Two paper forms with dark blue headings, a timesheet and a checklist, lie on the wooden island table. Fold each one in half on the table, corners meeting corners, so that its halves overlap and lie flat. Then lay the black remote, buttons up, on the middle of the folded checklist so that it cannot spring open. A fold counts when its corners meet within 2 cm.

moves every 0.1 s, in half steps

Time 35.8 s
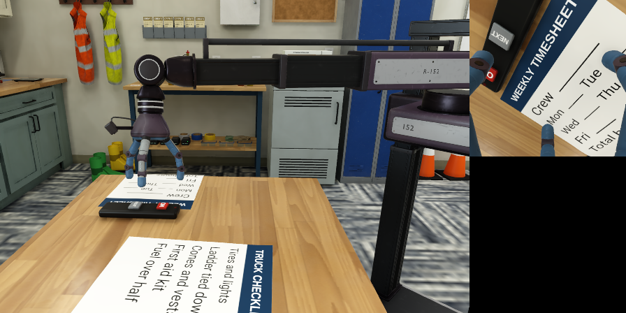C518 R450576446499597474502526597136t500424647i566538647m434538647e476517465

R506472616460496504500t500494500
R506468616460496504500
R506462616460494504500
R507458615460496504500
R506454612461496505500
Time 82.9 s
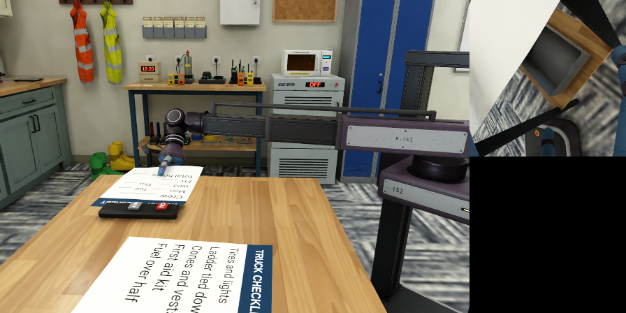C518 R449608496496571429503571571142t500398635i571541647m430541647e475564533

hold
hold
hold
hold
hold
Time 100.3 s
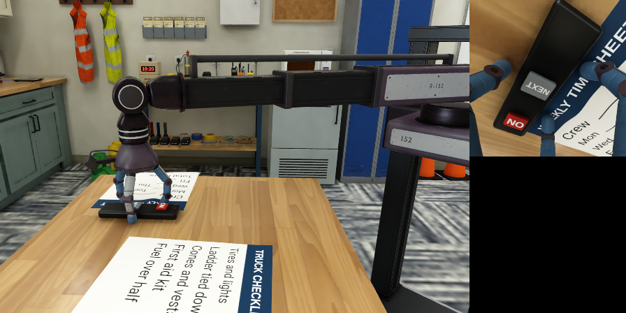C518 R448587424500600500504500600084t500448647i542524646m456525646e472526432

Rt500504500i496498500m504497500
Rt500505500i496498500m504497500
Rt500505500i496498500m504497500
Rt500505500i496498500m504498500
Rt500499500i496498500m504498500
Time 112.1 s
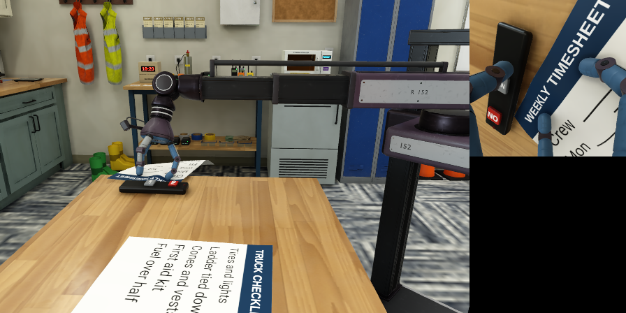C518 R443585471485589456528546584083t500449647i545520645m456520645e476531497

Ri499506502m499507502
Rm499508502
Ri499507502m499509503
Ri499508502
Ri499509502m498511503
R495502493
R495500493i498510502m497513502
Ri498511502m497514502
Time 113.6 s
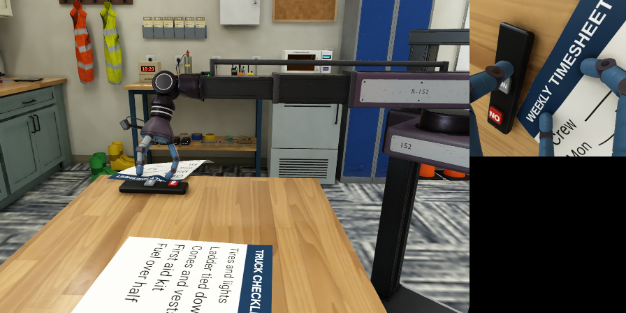C518 R443584471485589456527546585084t500449647i545523647m457522646e476531496

R504504493496480500500i495515501m495519501
R496506500501502498500t500501500i495514501
Ri494513501m495521500
R494506499500498500500i493514501
Rm495522500
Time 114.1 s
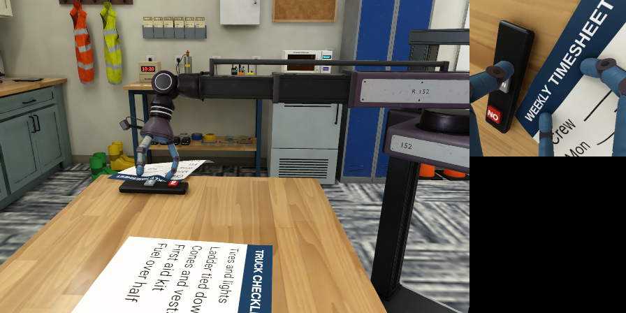C518 R443585471486589457525545586083t500450647i545523647m457521646e475530496

Ri493517500m495523500
Rm495524500
Rm494525500
Ri492516501m494526500
Rm494527500
R496502498m494528500
R496500498i492516501
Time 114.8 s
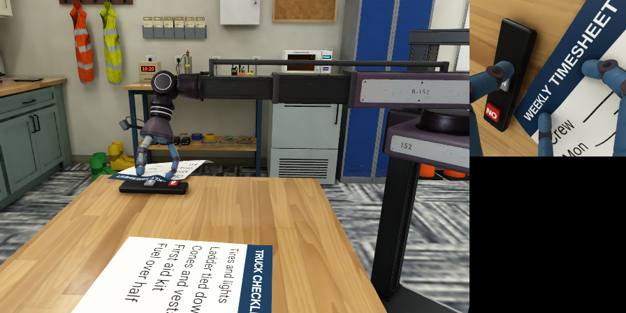C518 R443585471487589457522545586084t500450647i545524646m457521646e475531496

Rm494529499
Ri492516501m494530499
Ri492515500
R496506500500500500500i492514500m494529498
Rm494529498
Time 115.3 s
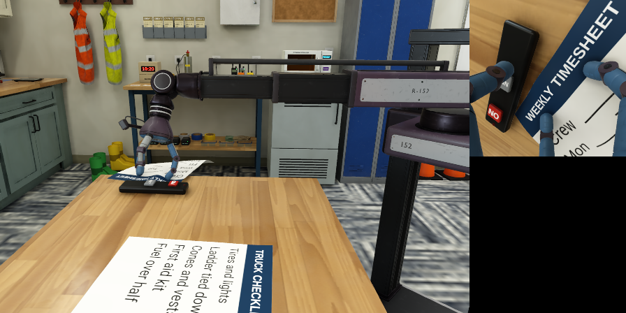C518 R443584470486589457522545586085t500450647i544527647m456523646e475530496

R496506500i491513500m494530498
hold
Ri491512500
R494506499500500500500m494531497
hold
Ri491512501
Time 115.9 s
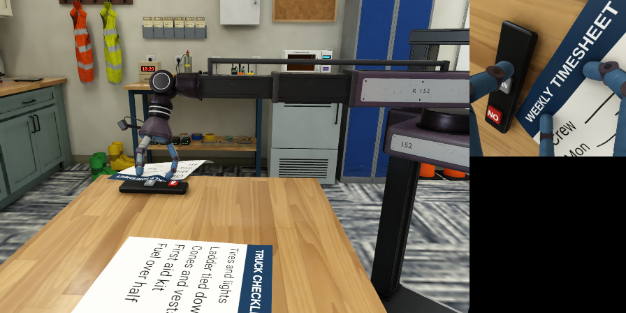C518 R442584470487590458523544587085t500450647i544527646m456523646e474530495

R495506502i491511501m495532498
R496508503m495532498
R495510504m495533498
hold
R495506502497498501500m495535498
hold
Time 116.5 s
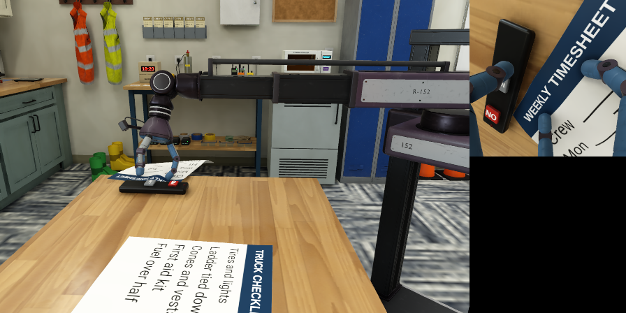C518 R443585471487590459523543587084t500450647i544524646m456521646e474531495

R491510500501500498500i490514502
Ri490514502m495538497
Ri490515502
hold
Ri490518502
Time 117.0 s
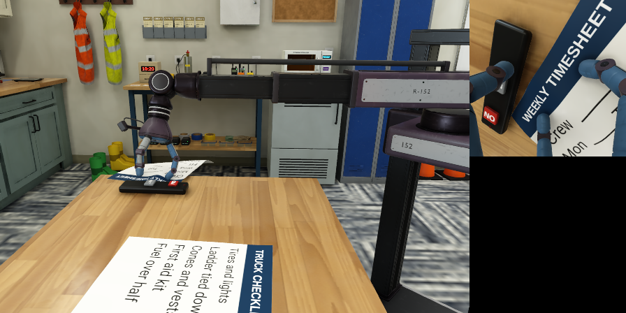C518 R442585471488591461525541588083t500450647i543521645m455519645e473530494

R493506496i491519502
R493504496i491520502m496541497
Ri491521502
hold
Ri492521502m497540497
Ri492522502
Ri493522502m498540497
Ri493523502
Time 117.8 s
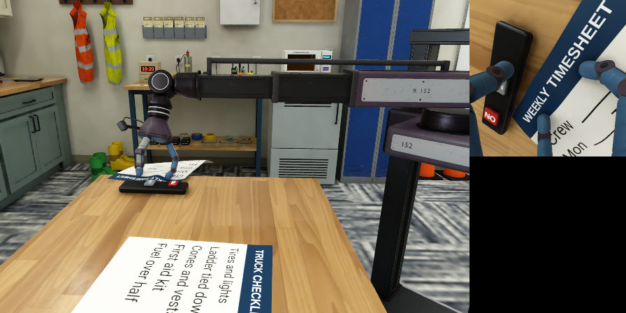C518 R442585471487591461524541588083t500450647i542523646m454520646e474530494

R496504498496498500500
R496500498i494524501
R495498497
Ri494524500m498539497
Rm499538496
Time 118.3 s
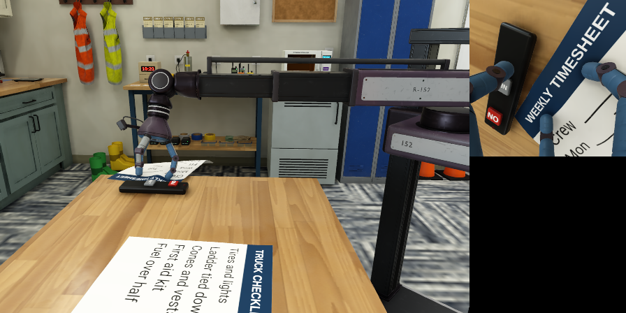C518 R442584470487591461524541588086t500450647i542527647m455525647e474529493

Ri495520500
R497504505i495518499
R496504507
R495504509i495517499
Rm499535496
R495502509i495516500
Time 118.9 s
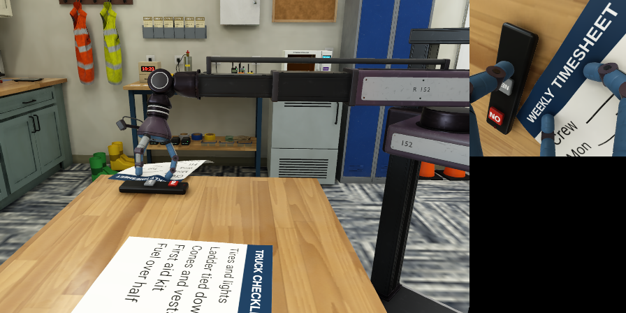C518 R442584469488591460524542588086t500450647i543528647m456526647e474529494

R495498509i495515500
R495496509m499534495
R496498507i496514500
Ri496513499m499530495
Ri498509499m500527495
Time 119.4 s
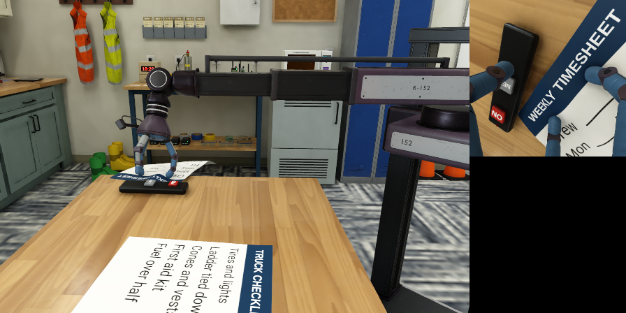C518 R442583470489591460525542587090t500450647i540533648m458537646e473528494

Ri499507499m500523496
R496502507i500505499m499520496
Ri500504499m499518497
Ri501503499m499515498
Ri501503500m499513499
Ri502502500m498511500
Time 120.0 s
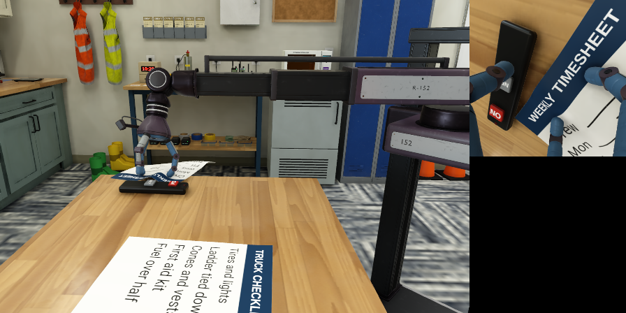C518 R442584470490591460525541588089t500450647i540532646m459539645e473528494

Ri502501500m498510501
Ri503500500m498508501
Ri503499501m498506502
R493498501i503499501m498505502
R493496501i503498500m498504502
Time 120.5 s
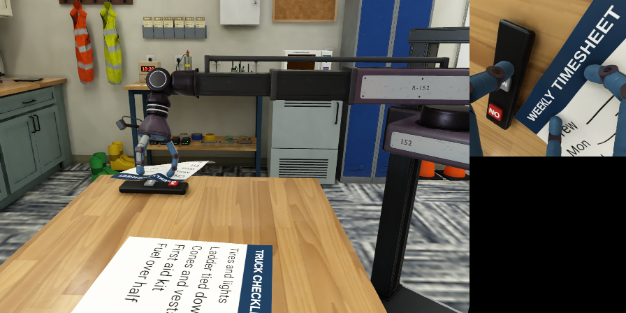C518 R442584471491591460525541588089t500450647i542530647m459537646e473528495

R494496499i501500500m498503502
Ri501497500m499501502
R496496498i500496500m499500502
Rm500498502
Rm500497502
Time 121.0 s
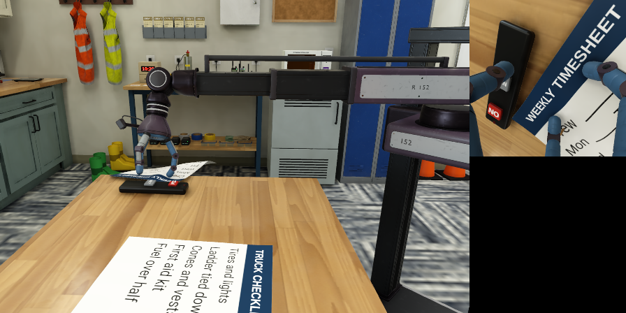C518 R442583471490591460524541588088t500450647i544526647m457536647e473528495

Ri500499500m500495501
Rm500494501
Rm500494501
Rm501495500
R500496500498496504500m500494500
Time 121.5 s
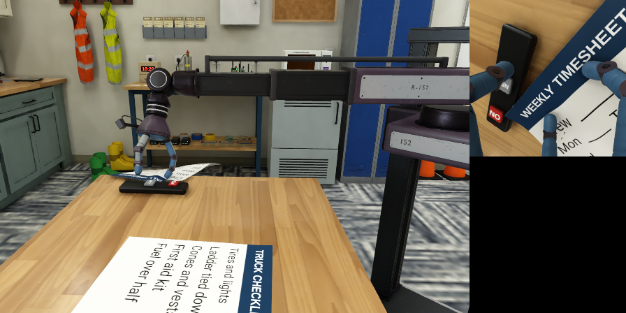C518 R442583470488590459524543587086t500450647i544526647m457528648e474528495

R503496504498488504500m499496499
R503498504501480503500
R504498505501476503500
R503500504500478500500
hold
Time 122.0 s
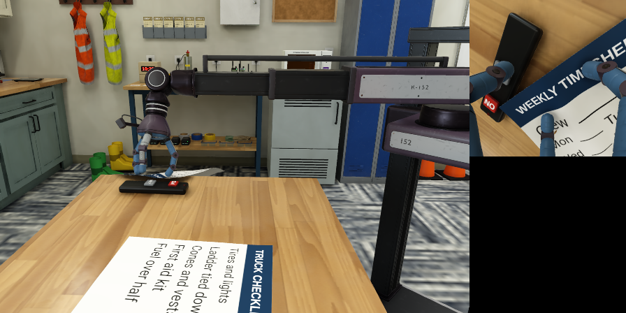C518 R442583471493590458510543590085t500450647i544526647m456525647e472527496

R499500497500496500500
R499500488500504500500
R499498481500510500500
R498500478500514500500
R499500481500514500500
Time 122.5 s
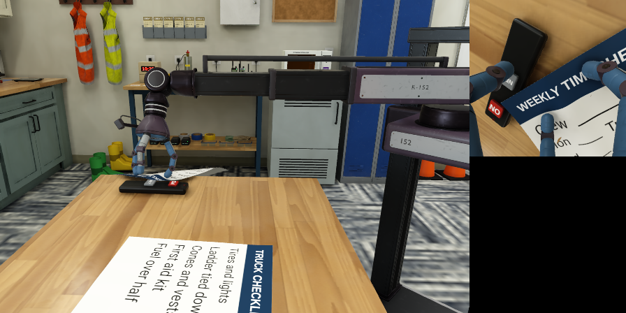C518 R442583468491590458515543589085t500450647i544526647m456525647e472527494

hold
hold
hold
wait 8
R500504500
R500506500
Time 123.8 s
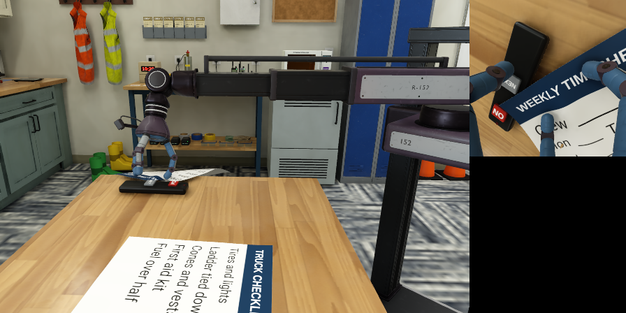C518 R442583467490590458517543589085t500450647i544526647m456525647e473528493

R500506500
hold
hold
hold
hold
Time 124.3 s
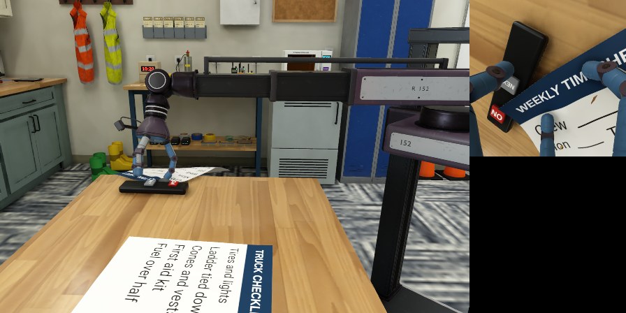C518 R442584467490590458517543589085t500450647i544526647m456525647e473528493

hold
hold
hold
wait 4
R500502500
hold
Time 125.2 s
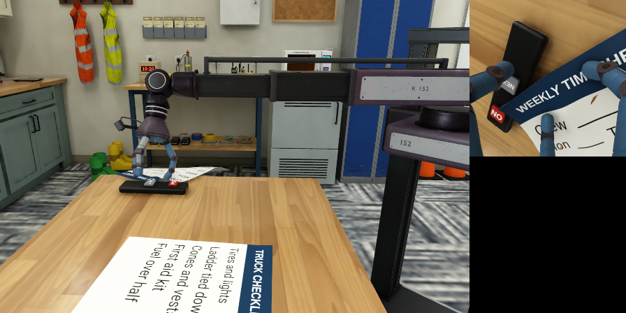C518 R442584467490590458517543589085t500450647i544526647m456525647e473528493

R500504500
Rm500501500
hold
Rm500502500
hold
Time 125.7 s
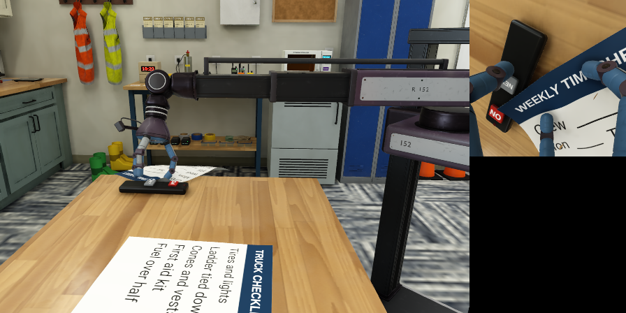C518 R442584468491590458517543589084t500450647i544525647m457524646e473529493

Rm500503500
hold
Rm500503501
Rm500504501
hold
